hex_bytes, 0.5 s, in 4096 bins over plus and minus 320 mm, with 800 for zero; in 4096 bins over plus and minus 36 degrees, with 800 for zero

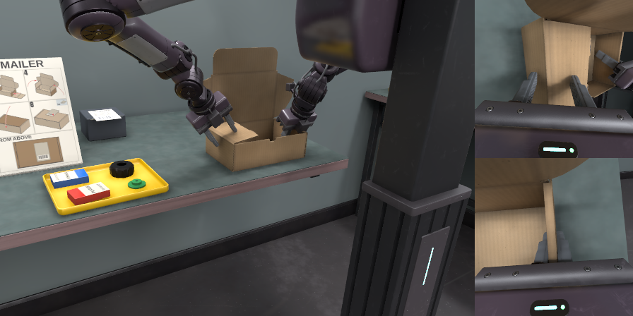R 171 419 1216, -25 87 43, 86 -1 52, 9. L -21 363 1072, 41 78 47, 75 -58 31, 54. Base. Camera 447, 2 37 93, 100 -4 0

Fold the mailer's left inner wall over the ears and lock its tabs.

800802801800800800FFF810805843BBE7E77F68C1800800800
